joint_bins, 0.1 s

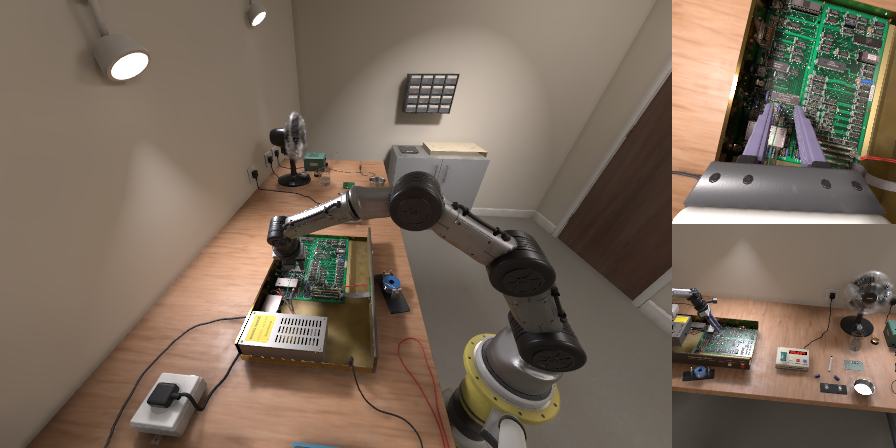R joints -31 34 21 66 -32 53 -94, 544 214 68, 36 -27 -89, -60 -80 0, 30. Camera 68 443 576, 64 -53 -56, -64 -77 0

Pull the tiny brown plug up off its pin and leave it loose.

126 124 125 128 130 135 126 162
